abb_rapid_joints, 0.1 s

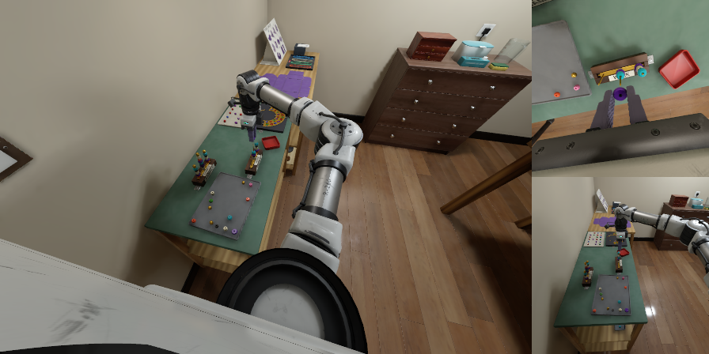R joints 15 94 -90 73 -86 91 -31, 815 228 171, 0 0 -100, 100 0 0, 20. Torso joints 637. Base. Camera 243 19 662, 60 16 -79, 25 -97 0
MoveAbsJ [15.2,94.4,-90.3,73.5,-85.9,90.9,-31.5], vmax, fine, tool0;
g_MoveTo 20.5;
Set_torso [637.3];
Set_base [0.0,0.0,0.0];

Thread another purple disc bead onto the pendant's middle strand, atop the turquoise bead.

MoveAbsJ [15.1,93.1,-91.3,73.5,-86.8,89.5,-31.5], vmax, fine, tool0;
g_MoveTo 16.6;
Set_base [-0.2,0.1,0.0];
